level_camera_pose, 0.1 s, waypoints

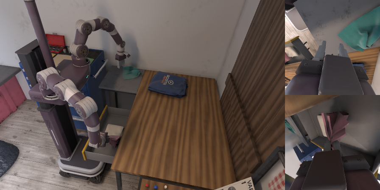R -223 1066 804, 13 72 68, -14 69 -71, 10. L -180 894 1515, -4 100 -4, 66 6 75, 43. Base. Camera 1865, 2 64 77, 100 -3 0
R444766451513572568486569429010 L455723629496600496566506575043 B500500500

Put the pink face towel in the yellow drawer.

R442775441511579560485561422006 L455724629 B500499500
